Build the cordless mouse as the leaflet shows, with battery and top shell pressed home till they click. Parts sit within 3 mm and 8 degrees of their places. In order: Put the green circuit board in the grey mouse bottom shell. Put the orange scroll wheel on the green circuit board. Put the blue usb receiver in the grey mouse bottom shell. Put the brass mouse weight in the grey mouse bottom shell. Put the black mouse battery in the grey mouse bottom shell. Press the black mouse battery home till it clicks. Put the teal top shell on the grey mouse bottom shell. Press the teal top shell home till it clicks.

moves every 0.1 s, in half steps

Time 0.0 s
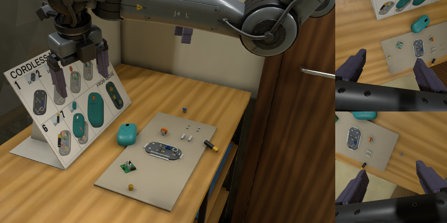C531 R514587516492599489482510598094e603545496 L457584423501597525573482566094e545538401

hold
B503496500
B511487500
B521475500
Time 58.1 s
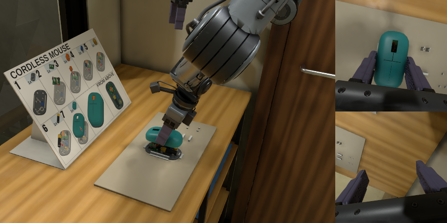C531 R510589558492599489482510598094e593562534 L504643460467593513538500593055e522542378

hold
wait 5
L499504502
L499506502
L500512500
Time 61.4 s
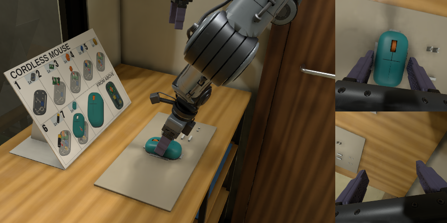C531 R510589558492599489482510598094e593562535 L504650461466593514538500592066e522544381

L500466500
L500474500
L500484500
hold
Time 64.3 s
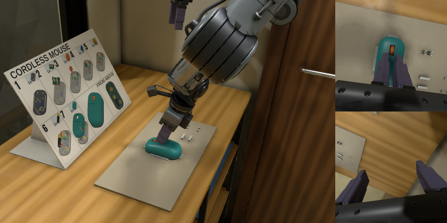C531 R510590558492599489482510598094e594562534 L502646461467593514538500592013e522543381

hold
L496520499
L498508499
L500486497
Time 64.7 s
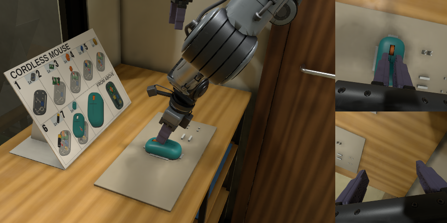C531 R510590558492599489482510598094e594562534 L502646461467593513538500592013e522543381

L505462494502500501540
L518442484502500501540
L530438478500500500540
L526440483500500500540
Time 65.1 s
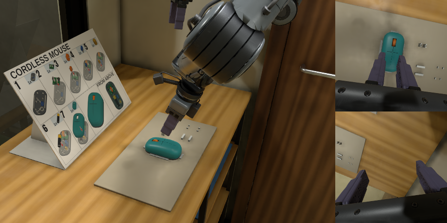C531 R510589558492599489482510598094e593562535 L506634458467593514538500592032e522539373

L513442490500500500540
L504456495500500500540
L501472498500500500540
L502486501500500500540
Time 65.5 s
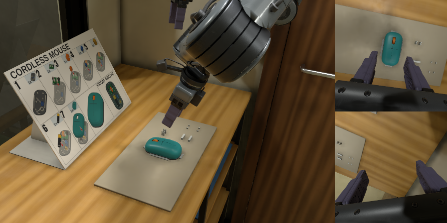C531 R510589558492599489482510598094e593562535 L507625457467593514538500592060e522537369

L500498500500500500540
L500502500498500499527
hold
hold
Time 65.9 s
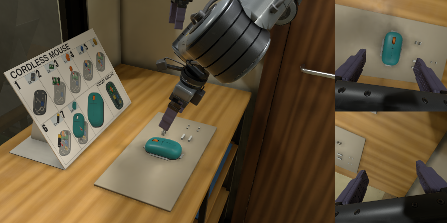C531 R510589558492599489482510598094e593562535 L507625457467593514538500592094e522537370

L500500500
hold
hold
hold
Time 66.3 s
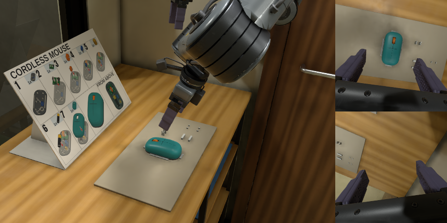C531 R510589558492599489482510598094e593562535 L507625457467593514538500592094e522537370

hold
hold
hold
hold
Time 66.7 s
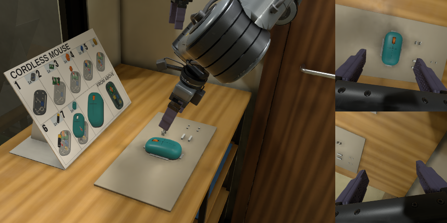C531 R510589558492599489482510598094e593562535 L507625457467593514538500592094e522537370

done
